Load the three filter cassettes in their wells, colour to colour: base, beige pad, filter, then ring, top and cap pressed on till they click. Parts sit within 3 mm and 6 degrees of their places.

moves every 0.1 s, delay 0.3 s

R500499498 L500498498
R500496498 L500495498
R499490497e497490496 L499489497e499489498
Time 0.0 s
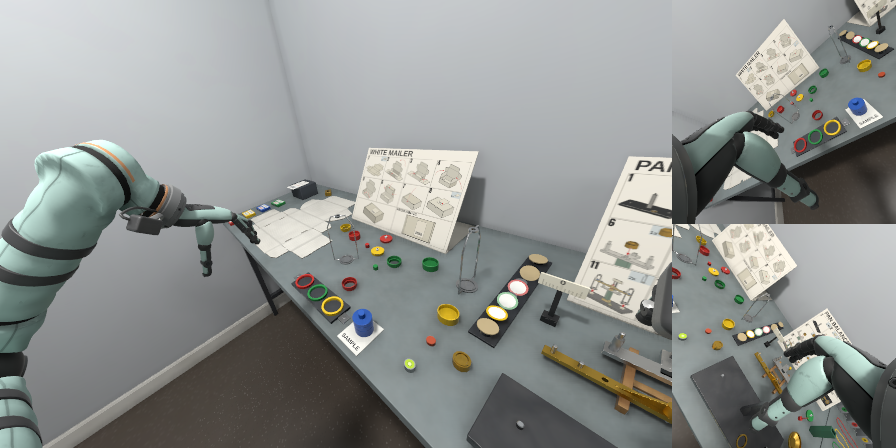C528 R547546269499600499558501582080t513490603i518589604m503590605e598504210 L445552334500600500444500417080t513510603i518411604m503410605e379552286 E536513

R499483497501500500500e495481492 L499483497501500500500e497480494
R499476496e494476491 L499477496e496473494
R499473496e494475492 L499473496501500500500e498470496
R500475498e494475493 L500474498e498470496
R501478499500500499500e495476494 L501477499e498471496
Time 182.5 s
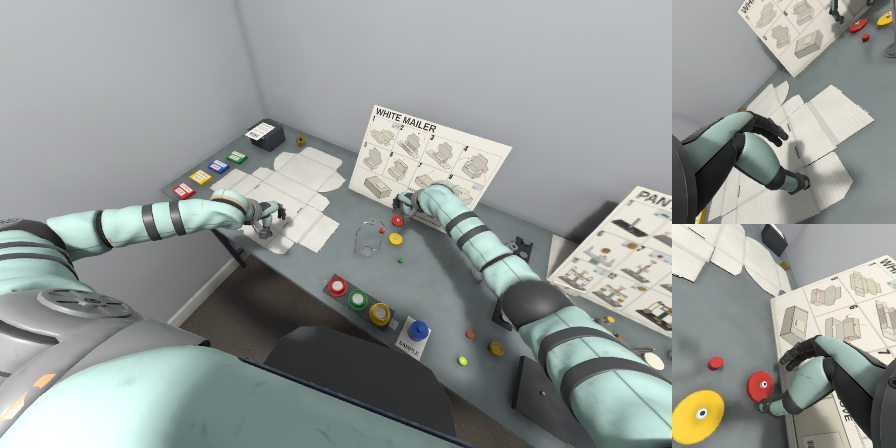C555 R553651366500600501471500596052t513506605i518572605m503571605e581596274 L455639347501600500461500408053t512494605i518428605m503428605e384573289 E517552

R500513499
R500509499
R500505498
R501501498
R501499499
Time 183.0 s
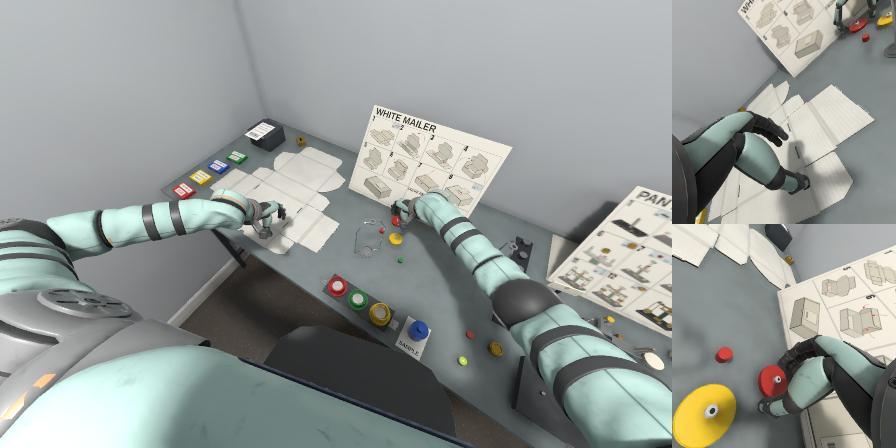C555 R553659366500600500470500596052t513506605i518572605m503572605e578597274 L455639347501600500461500408053t512494605i518428605m503428605e384573289 E517552

hold
Rt500503500i500498500m500497500
Rt500505500i500495500m500495500
hold
Rt500504500i500495500m500495500
Rt500504500i500495500m500495500
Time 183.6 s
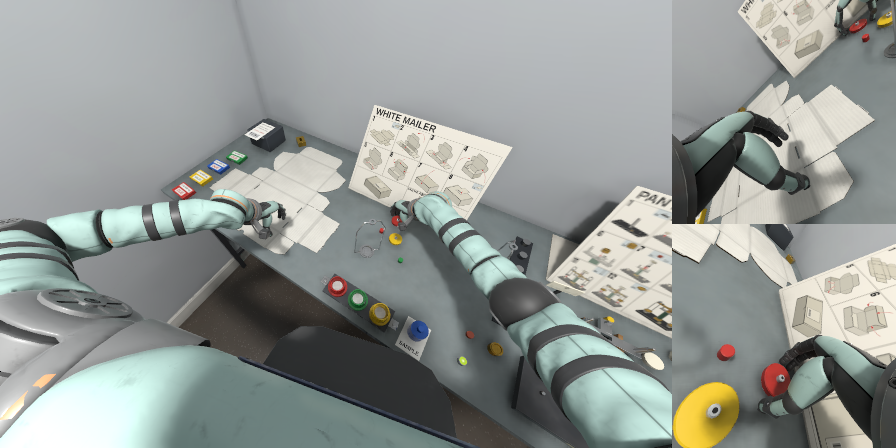C555 R553661366500600501471500596052t513507605i518571605m503571605e577597275 L455639347501600500461500408053t512494605i518428605m503428605e384573289 E517552

Rt500504500i500495500m500495500
Rt500504500i500495500m500495500
Rt500501500i500499500m501500500
Rt500509499i500495499m500498500
Rt501518497i500490498m500496499
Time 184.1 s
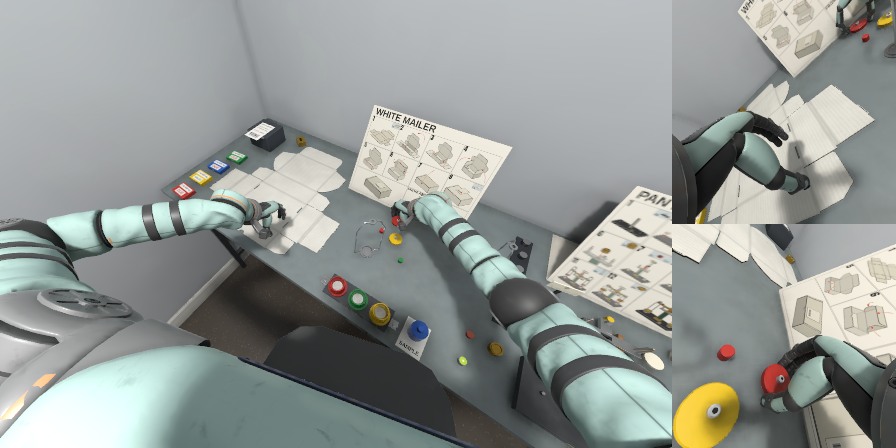C555 R553661366500600501471500596039t513512605i518564606m503563605e577597275 L455639347501600500461500408053t512494605i518428605m503428605e384573289 E517552

Rt502523495i500486497m500493498
hold
Rt502523494i499484496m501491497
hold
hold
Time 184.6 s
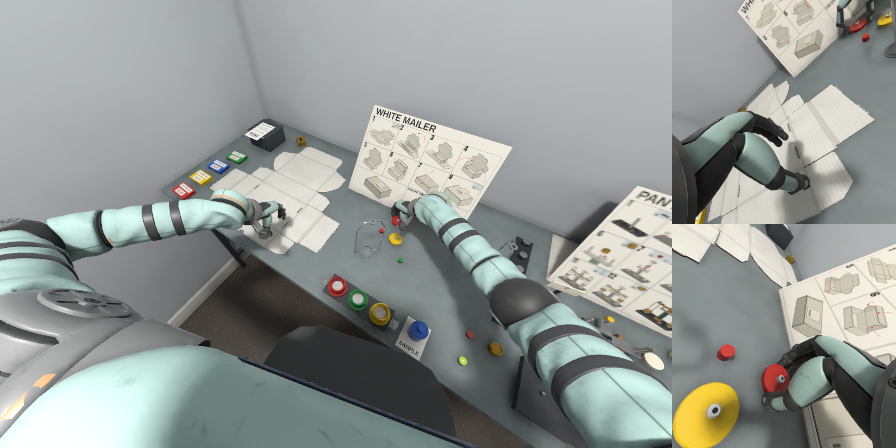C555 R553661366500600501471500596036t513514605i518563605m503563605e577597275 L455639347501600500461500408053t512494605i518428605m503428605e384573289 E517552

R501491498m500491498
R501483497500500501500
R501475494500499501500
R500470488499499501500
R501468475499498501500
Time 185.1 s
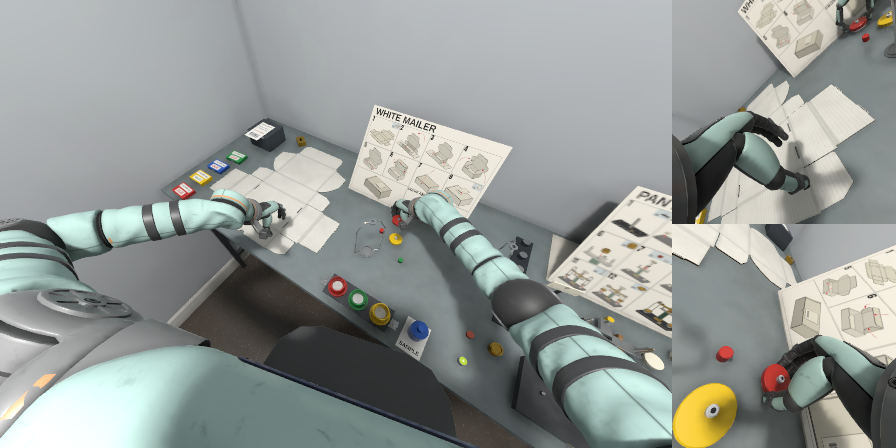C555 R553658366500600501471500596035t513514604i518563605m503562605e577597274 L455639347501600500461500408053t512494605i518428605m503428605e384573289 E517552

R502469462499498502500
R503479451499498502500
R502489446499497502500
R499495445
R494499445499498502500
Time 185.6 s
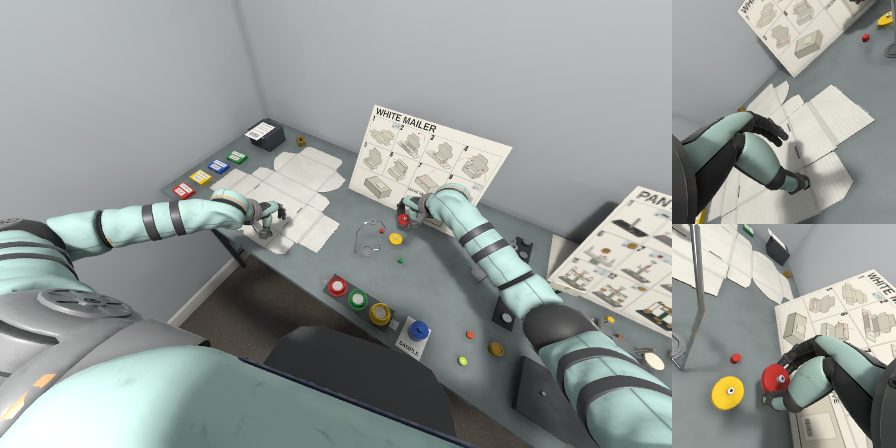C555 R554643353498600500468500595035t513514604i518563605m503562605e589601265 L455639347501600500461500408053t512494605i518428605m503428605e384573289 E517552

R486500448499497502500
R478500451498497501500
R468500458498497501500
R460499466499498502500
R453499475499498502500 L500499499
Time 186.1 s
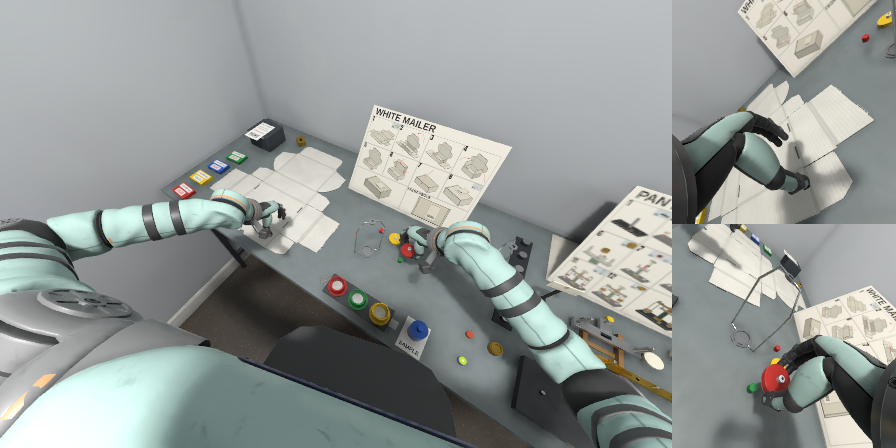C555 R549642324496600499464499593035t513514604i518563605m503562605e599609244 L455639347501600500461500408053t512494605i518428605m503428605e384573290 E517552

R449500483499497502500
R447499489499497502500
R448499493499498502500
R452500495499498501500
R459501496500498501500e479498518
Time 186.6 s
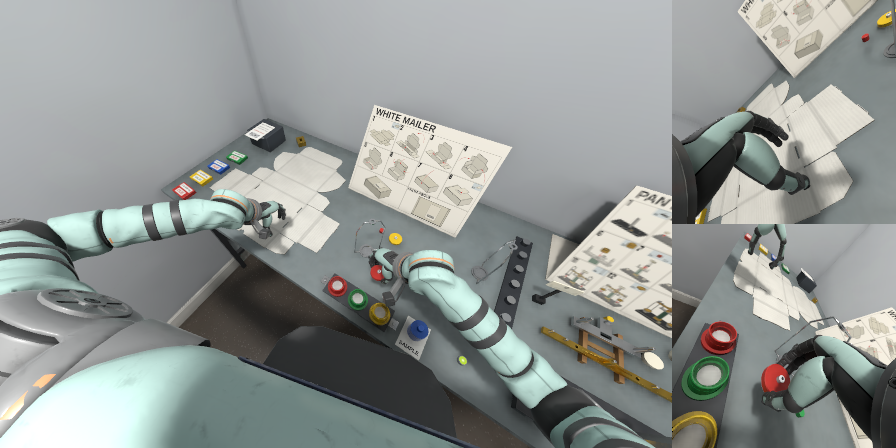C555 R525642310493600497459500591035t513514604i518563605m503562605e590617239 L455639347501600500461500408053t512494605i518428605m503428605e384573290 E517552

R470502496500498501500e489495516
R481503497
R490502498
R498500499500500501500
hold
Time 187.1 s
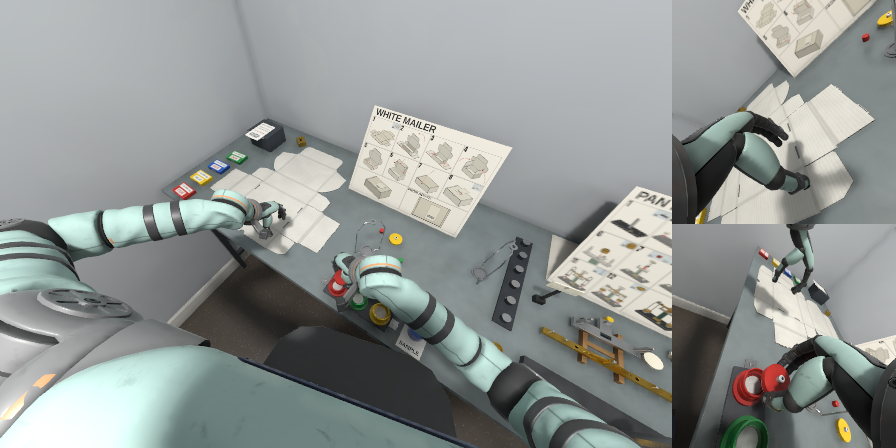C555 R503644308492600496456500590035t513514604i518563605m503562605e576619246 L455639347501600500461500408053t512494605i518428605m503428605e385573290 E517552

hold
hold
R500506499
R499512498
R499512498
R500509499
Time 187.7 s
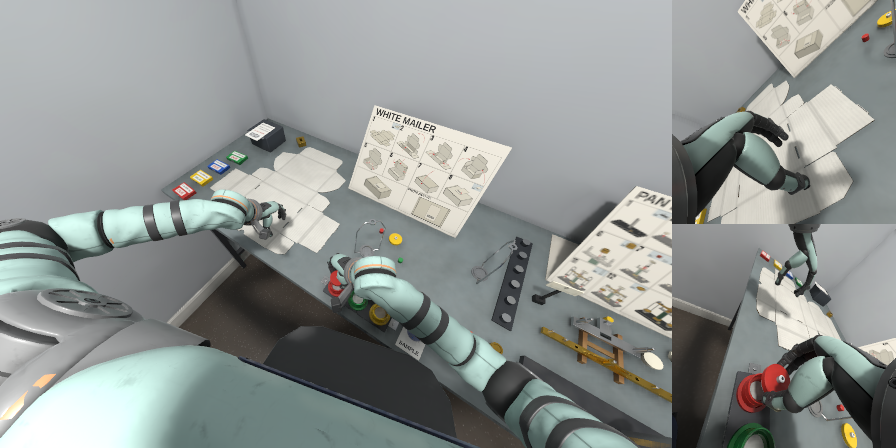C555 R501644308491600496456500590035t513514604i518563605m503562605e574619247 L455639347501600500461500408053t512494605i518428605m503428605e385573290 E517552

R500506499
R501503499
R502500499
R503500500501500499500
R502501499502500497500
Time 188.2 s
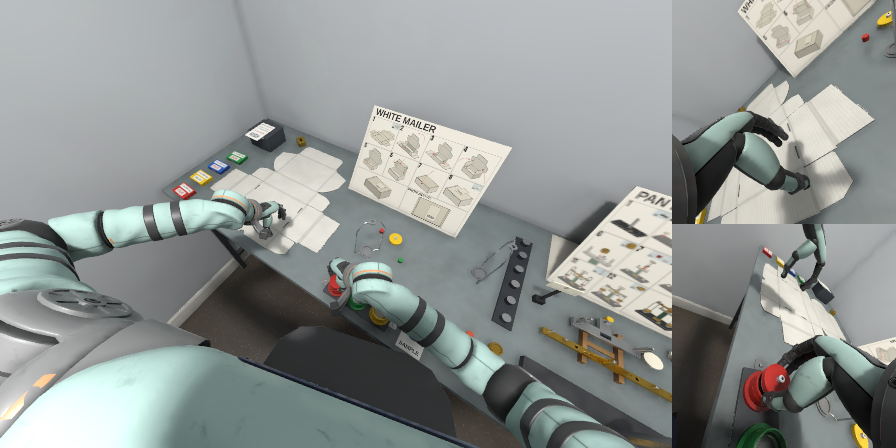C555 R500650308491600496456500590035t513514604i518563605m503562605e574619245 L455639347501600500461500408053t512494605i518428605m503428605e385573290 E517552

R500501498503500495500
R498501498503500494500
R498500498502500495500
hold
hold
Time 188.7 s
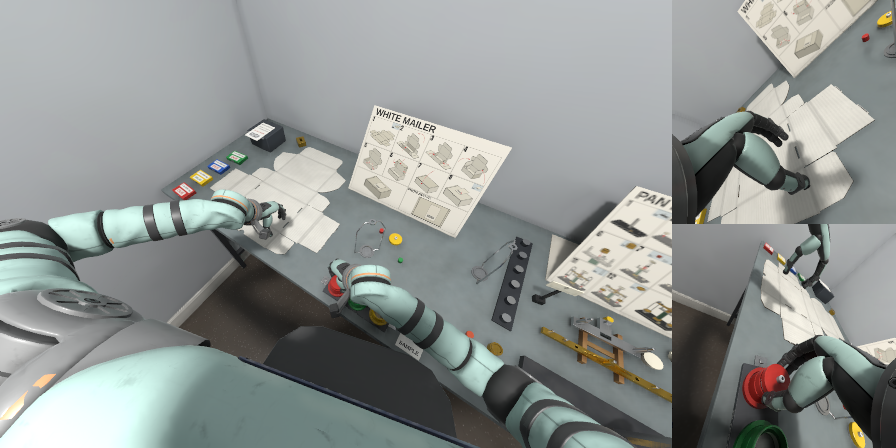C555 R501652308495600498456499590035t513514604i518563605m503562605e573620245 L455639347501600500461500408053t512494605i518428605m503428605e385573290 E517552

R501499499
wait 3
R501500499
hold
hold
R501501499t503528492i499480495m501489496
R501503499t505544480i499470488m501483493
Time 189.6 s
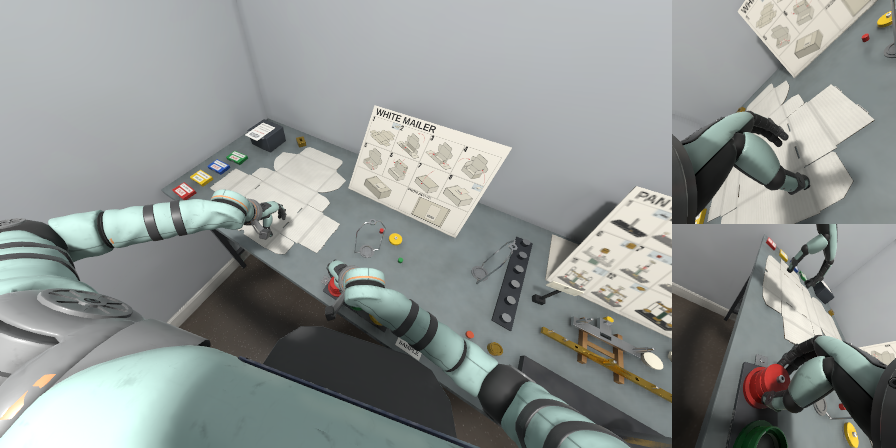C555 R501652308500600500456500590035t513514604i518563605m503562605e572620245 L455639347501600500461500408053t512494605i518428605m503428605e385573290 E517552

R501504499t507552470i499463483m501479491
R501506499t507553469
R501508499
R501510499i501463483m502481493
R501512499t506552468
R501513499
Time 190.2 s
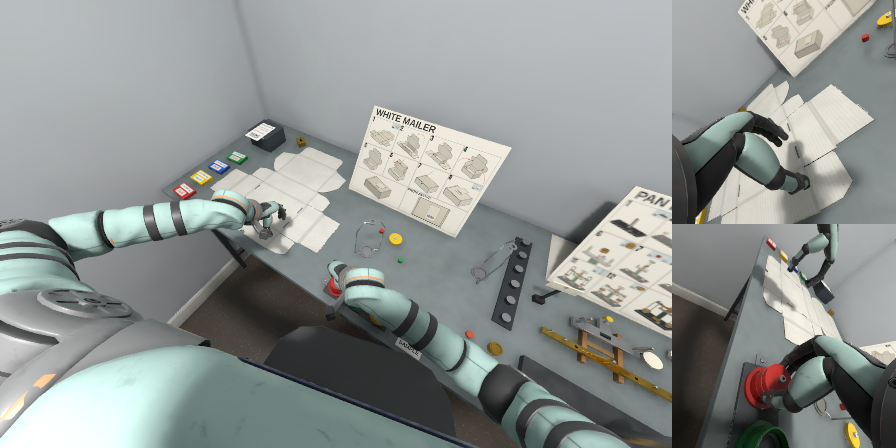C555 R501653308500600500456500590034t514515604i516562605m502561604e572620246 L455639347501600500461500408053t512494605i518428605m503428605e385573290 E517552

hold
hold
R501515500
R501516499
hold
hold
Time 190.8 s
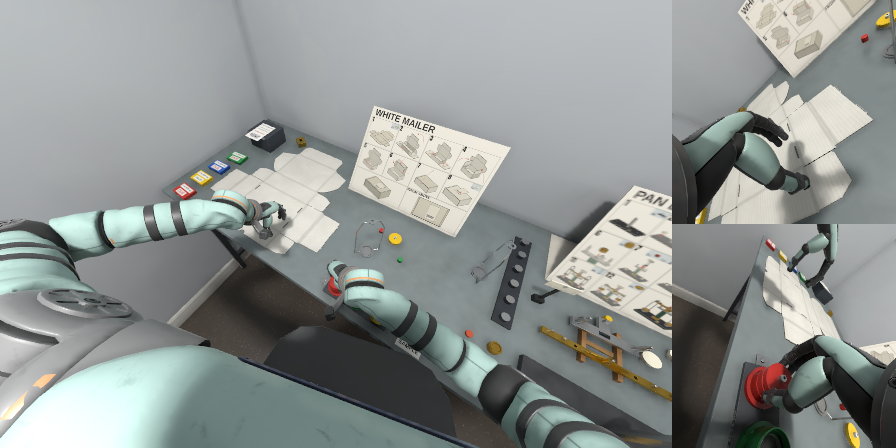C555 R500653309499600501456498590033t514516604i517562605m502560604e571620246 L455639348501600500461500408053t512494605i518428605m503428605e385573291 E517552

R502506499t504543480i500471489m502486496
R502497499t501516497i500490498m501495499
R501496500t500499500i500499500m500500499
Rt500499500i500501500m500500499
Rt500499499i500502500m500501499
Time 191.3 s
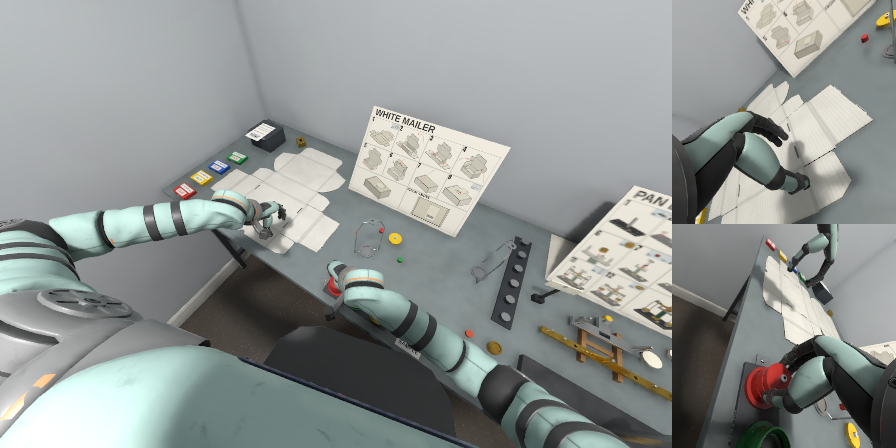C555 R500653309500600501456499590033t514516604i517562605m502561604e571620246 L455639348501600500461500408053t512494605i518428605m503428605e385573291 E517552

Rt500500499i500502500m500502500
Rt499496499i500505500m500506500
Rt499494500i500508500m501509501
Rt499497501i500506500m501507501
R501498499t499500501i501501500m501502501
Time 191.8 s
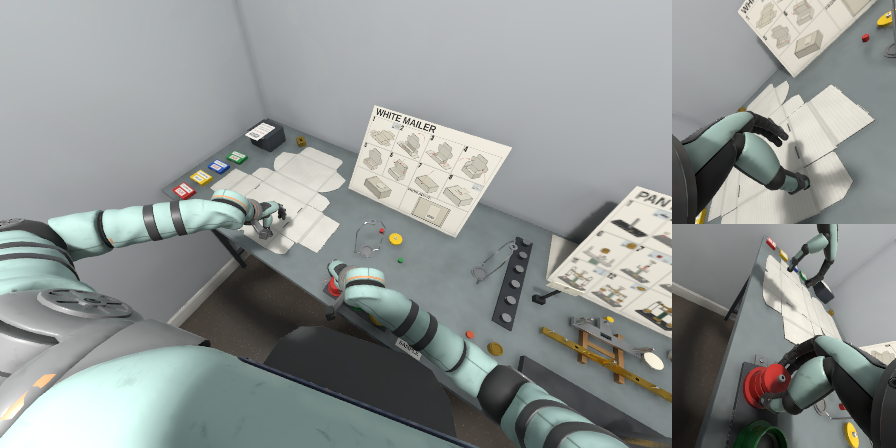C555 R501652308500600500456500590039t515512604i517565605m502563604e571620245 L455639347501600500461500408053t512494605i518428605m503428605e385573290 E517552

R500490498t499502501i501497500m501498501e501499503
R500484497t499502500
R500488497i500498500
Rt500501500
Rt500501500
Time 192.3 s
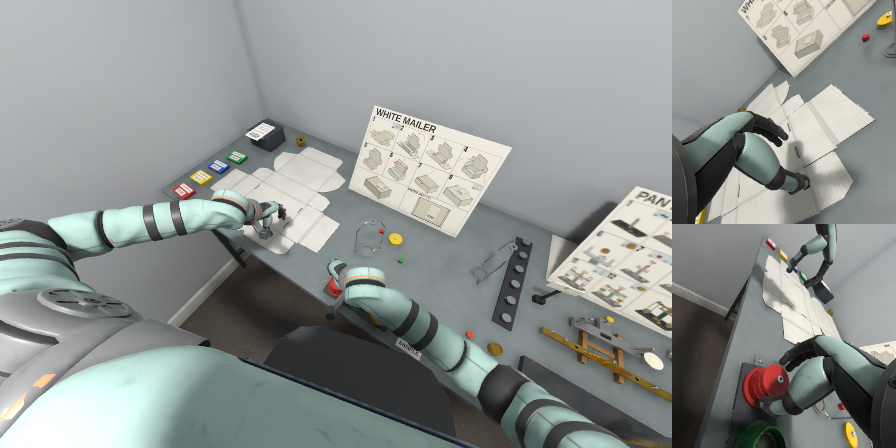C555 R501651308500600500456500590049t513509604i518570605m503570605e572620245 L455639347501600500461500408053t512494605i518428605m503428605e385573290 E517552

Rt500503500i500497500m500497500
Rt500508500i500492500m500492500
Rt500512500i500488500m500488500
Rt500511500i500488500m500488500
Rt500504499i500496499m500498499
Rt502522493i499485495m500492497
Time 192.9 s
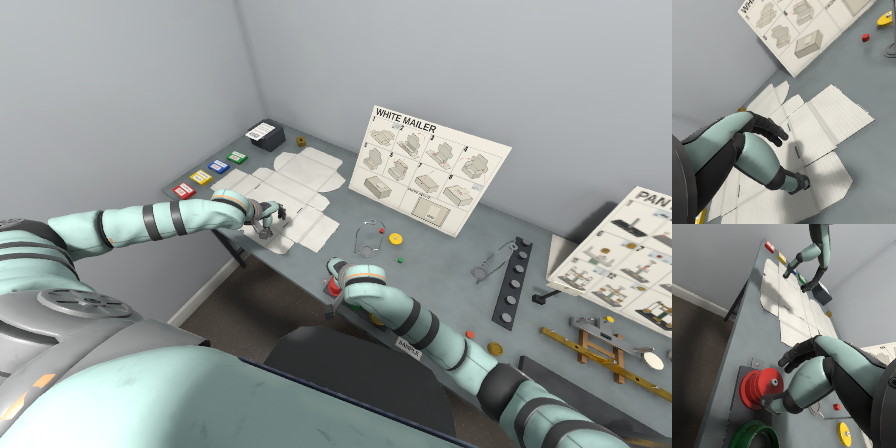C555 R501648307500600500456500590040t513512604i518565605m503566605e571620246 L455639347501600500461500408053t512494605i518428605m503428605e385573290 E517552

Rt500502500i500498500m500498500
Rt500500501
Rt500507498i500496499m500497499
Rt504530485i499480491m501489495
R501499499t499497501i500502501m500500501
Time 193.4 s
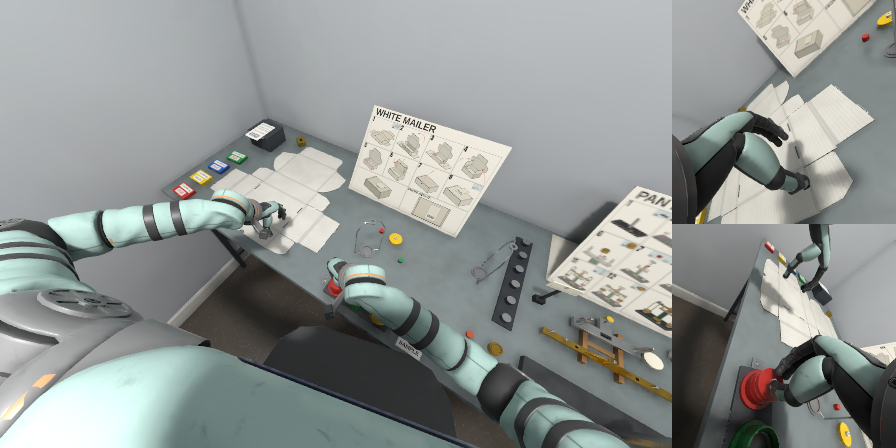C555 R500648307500600500456500590007t514532602i517549603m503553604e571620246 L455639347501600500461500408053t512494605i518428605m503428605e385573290 E517552

R501502499t499488504m500504502
R501504499i500508503
R501505499i499504501
R501505499
R501506499
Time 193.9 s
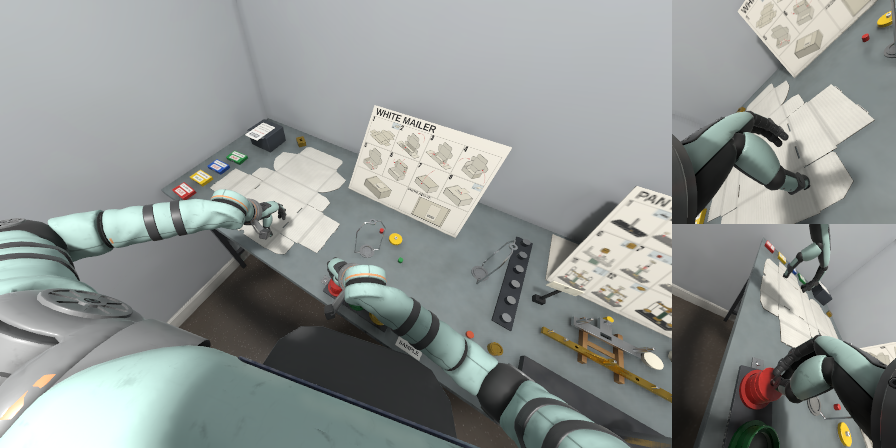C555 R501648307500600500456500590005t513532602i518550605m504551604e571620246 L455639347501600500461500408053t512494605i518428605m503428605e385573290 E517552

R501508499i500502500
R501510499
R502512499t501498501i500503501m500501501
R502514499i500503501
R502515499i500503501
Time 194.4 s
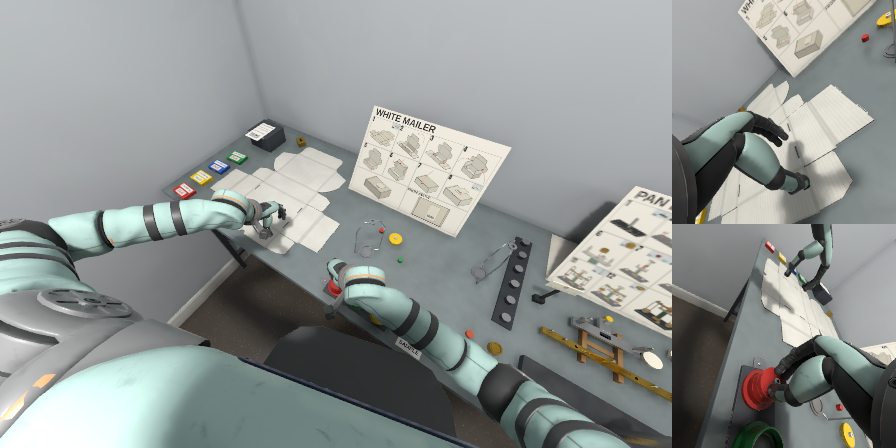C555 R500650308499600500456499590014t512526604i517552605m503553604e571620246 L455639348501600500461500408053t512494605i518428605m503428605e385573291 E517552

R502516499m500501501
Rt501497501i501504501
hold
Rt502496502
R501514499t501500501i500501501m500500501
R501506499t502510497i500494498m500497499
R502497500t502514495i500491497m500495498
R504488500t501506498i500498499m500501499
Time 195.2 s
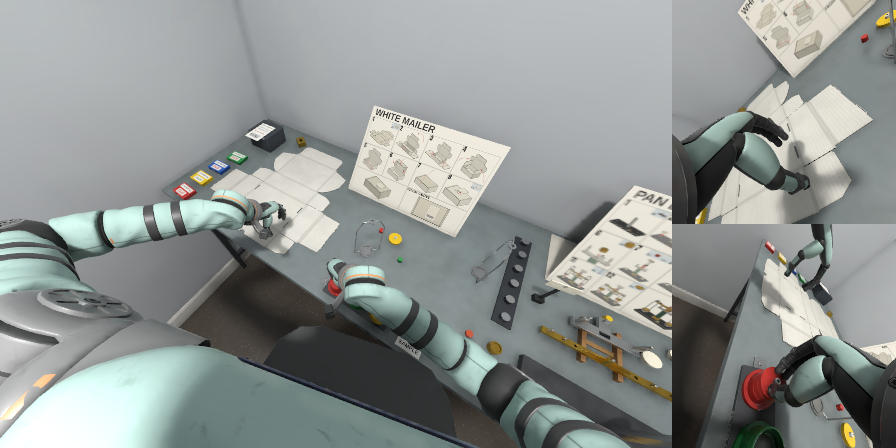C555 R500650309499600500456499590014t512526604i518553605m504554605e571620247 L455639348501600500461500408053t512494605i518428605m503428605e385573291 E517552

R508480500t499485502i500514502m500513501
R520479502501501500500t499472504i500524503m500521502
R533482505501502500500t499474502i500521501e521495501
R542489508500503500500t500484501m500510500e529493499
R547496511500503500500
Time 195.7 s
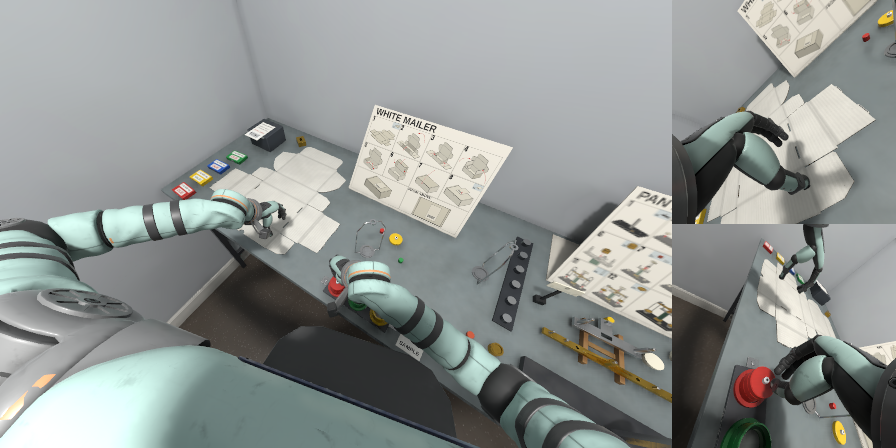C555 R503644308500600500456500590016t513528603i518555605m503558605e572620245 L455639347501600500461500408053t512494605i518428605m503428605e385573290 E517552

R548500512500503500500
R548501512500504500500t500499500
R548502514500504500500
R546503517500503500500
R543504523500503499500
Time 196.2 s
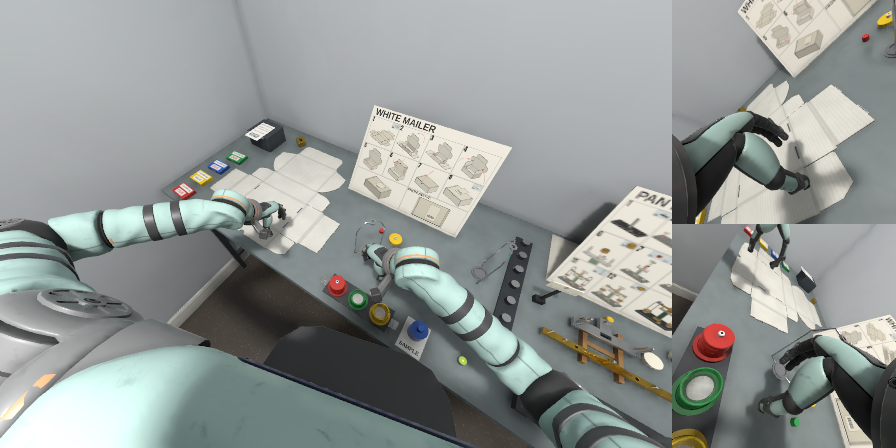C555 R527641314500600500461500592052t513507605i518572605m503572605e587616243 L455639347501600500461500408053t512494605i518428605m503428605e384573290 E517552

R537505530500504499500
R524508538
R510509543501502500500
R500511540501502500500
R495512534
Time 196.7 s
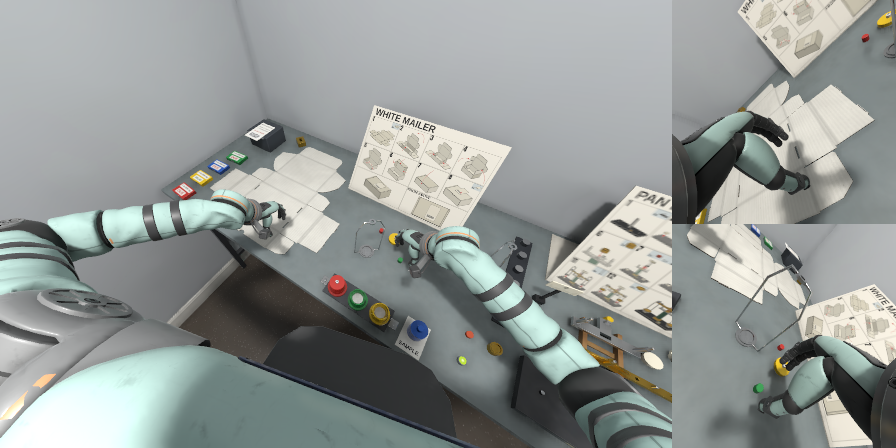C555 R549644328500600500468500595053t513507605i518572605m503572605e599610244 L455639347501600500461500408053t512494605i518428605m503428605e384573290 E517552

R494510525
R494508516501501500500
R496504507
hold
hold
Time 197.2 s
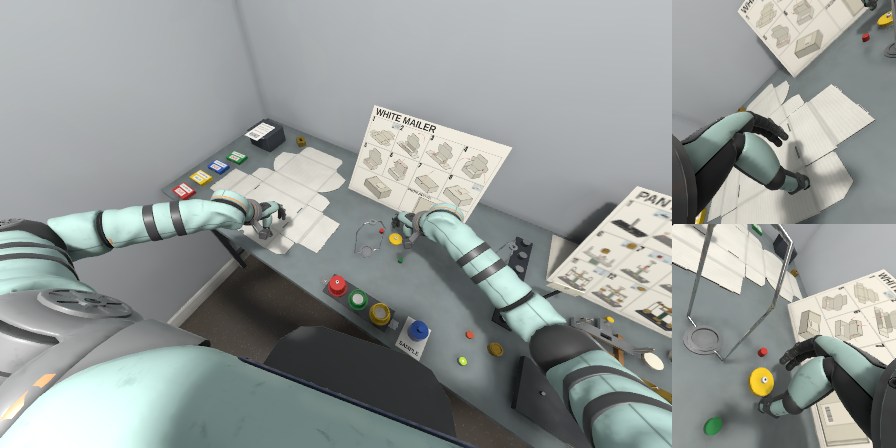C555 R549651346500600500470500595053t513507605i518572605m503572605e592606258 L455639347501600500461500408053t512494605i518428605m503428605e384573289 E517552

hold
hold
R500509499
R500519499
R500518498
R500513498
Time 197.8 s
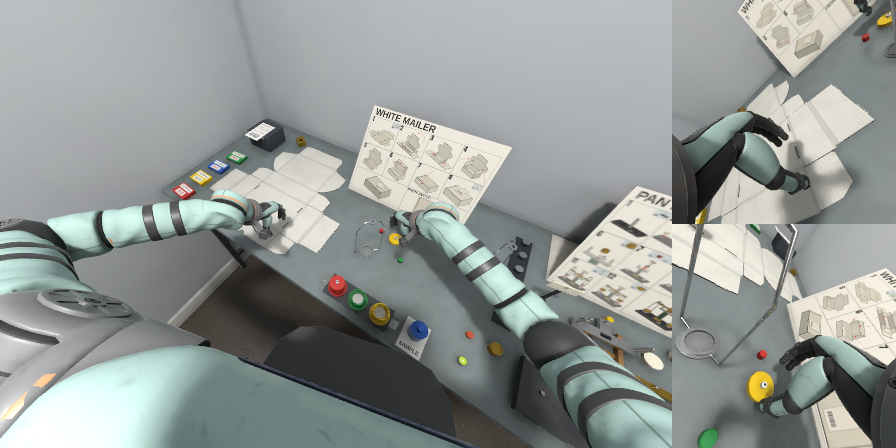C555 R549651348500600500470500595053t513507605i518572605m503572605e590606260 L455639347501600500461500408053t512494605i518428605m503428605e384573290 E517552

R500509499
R501505499
R501501499
hold
hold
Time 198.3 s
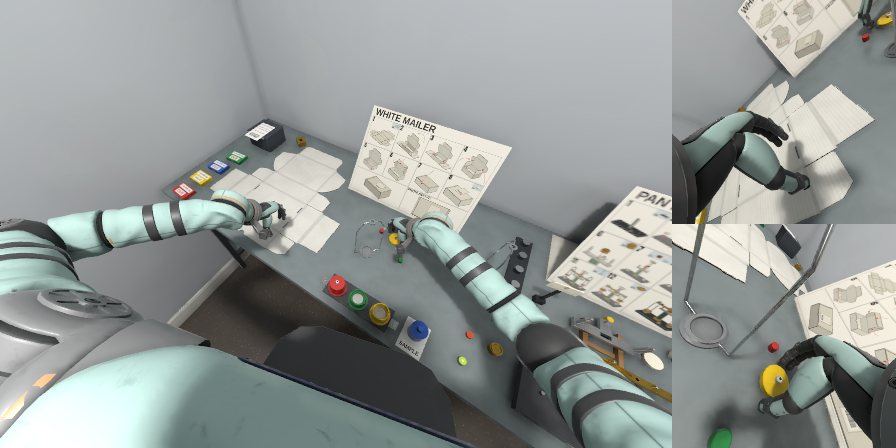C555 R548660348500600500470500595053t513507605i518572605m503572605e587607259 L455639347501600500461500408053t512494605i518428605m503428605e384573290 E517552

R500499499t500502500i500497500m500497500
Rt500504500i500495500m500495500
Ri500495500m500495500
Rt500504500i500495500m500495500
Rt500504500i500495500m500495500
Rt500504500i500495500m500495500
Rt500504500i500495500m500495500
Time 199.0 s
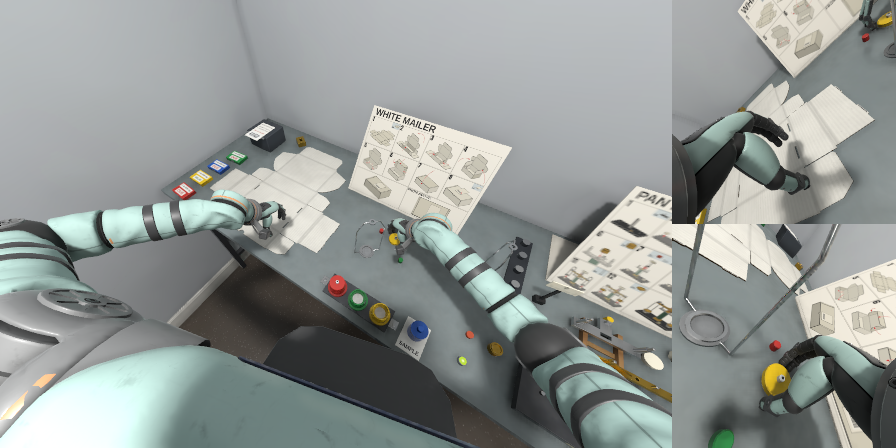C555 R548661348500600500470500595046t513509605i518568605m503568605e587607259 L455639347501600500461500408053t512494605i518428605m503428605e384573290 E517552

Rt500499500i500501500m500495500
Rt500505500i500498500m500499500
Rt501514498i500493499m500498499
Rt502523495i500487497m500495498
Rt502523495i499486497m500493498
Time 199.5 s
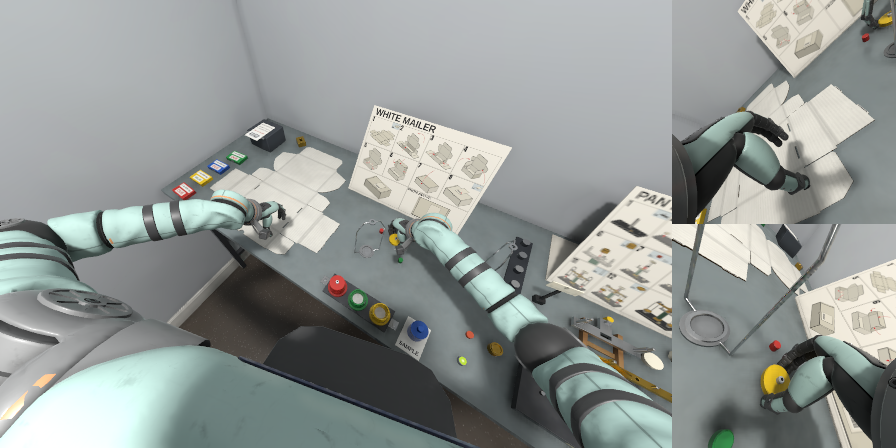C555 R548661348500600500470500595039t513511605i518564605m503562606e587607259 L455639347501600500461500408053t512494605i518428605m503428605e384573290 E517552

Rt501523495i499484497m500491498
hold
hold
hold
R501489498
R501479496500499500500
